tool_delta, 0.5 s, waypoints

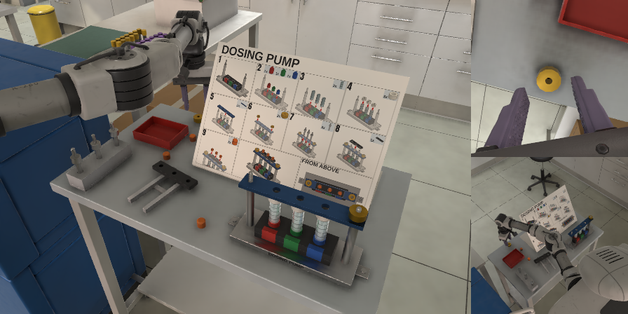R -115 524 930, 1 100 -2, -100 1 -3, 45. Base. Camera 579, -1 61 79, 100 1 0

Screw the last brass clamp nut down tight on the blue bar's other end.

R498499535500499500500
